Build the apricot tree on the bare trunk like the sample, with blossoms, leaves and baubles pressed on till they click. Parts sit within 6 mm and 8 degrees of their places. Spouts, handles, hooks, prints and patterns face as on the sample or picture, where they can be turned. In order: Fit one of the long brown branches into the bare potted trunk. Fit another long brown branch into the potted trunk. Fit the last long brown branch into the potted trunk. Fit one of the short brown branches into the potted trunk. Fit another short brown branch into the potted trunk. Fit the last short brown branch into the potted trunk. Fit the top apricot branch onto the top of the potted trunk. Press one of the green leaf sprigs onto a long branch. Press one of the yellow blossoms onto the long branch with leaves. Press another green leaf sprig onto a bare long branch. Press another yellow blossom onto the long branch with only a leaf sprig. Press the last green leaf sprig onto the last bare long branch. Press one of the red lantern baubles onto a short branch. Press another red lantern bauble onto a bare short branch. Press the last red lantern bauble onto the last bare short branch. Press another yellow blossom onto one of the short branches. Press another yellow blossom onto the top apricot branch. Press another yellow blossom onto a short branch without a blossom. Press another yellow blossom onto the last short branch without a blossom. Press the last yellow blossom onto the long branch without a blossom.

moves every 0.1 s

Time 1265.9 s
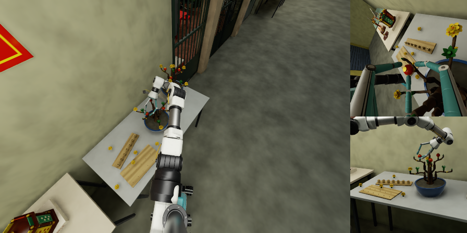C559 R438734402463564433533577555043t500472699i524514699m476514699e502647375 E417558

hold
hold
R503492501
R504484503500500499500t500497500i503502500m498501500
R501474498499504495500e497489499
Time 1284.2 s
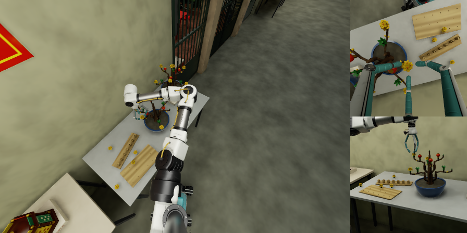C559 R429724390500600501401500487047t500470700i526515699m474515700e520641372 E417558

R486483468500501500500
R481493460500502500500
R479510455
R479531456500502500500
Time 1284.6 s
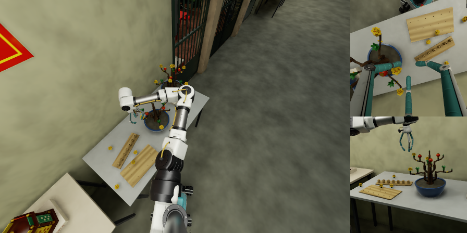C558 R423721378500600501401500488047t500470700i526515699m474515700e515643373 E417558

R481546461499503500500
R485556466499503500500
R487560469500503500500
R488562471500503500500
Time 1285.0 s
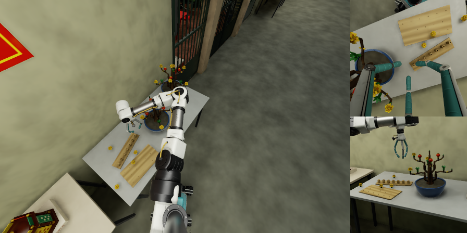C558 R417739366500600500400500491047t500470700i526515699m474515700e507649375 E417558

R488562472500503501500
R488561472500503501500
R488561472500503501500
R488561471500503501500
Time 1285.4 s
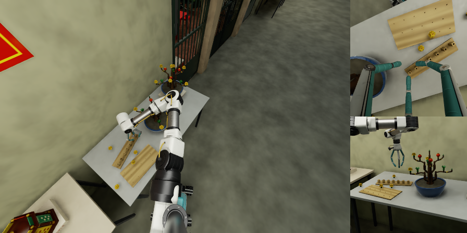C558 R413760357500600500400500495047t500470700i526515699m474515700e498658377 E417558

R488561471500503500500e469535497
R487560470500503501500e469535495
R486558469500503501500
R487552470
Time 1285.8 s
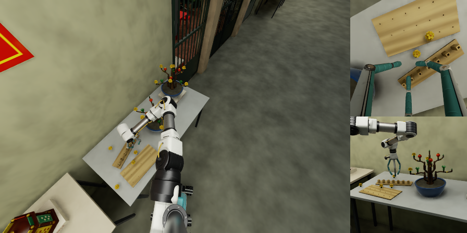C558 R408781348500600500400500499047t500470700i526515699m474515700e487671375 E417558

R488545472500502500500
R491534477
R493524482
R496513489
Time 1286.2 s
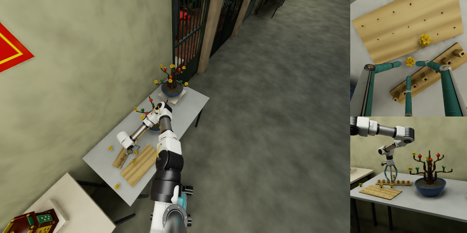C558 R405795340501600500400501500047t500470700i526515699m474515700e480681372 E417558

hold
hold
R501499499
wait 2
R501505499500500501500
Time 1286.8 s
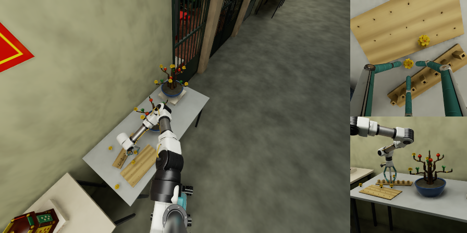C558 R404797339500600500400500500047t500470700i526515699m474515700e479683372 E417558

R501512500
R501519499
R501521499
R501520499
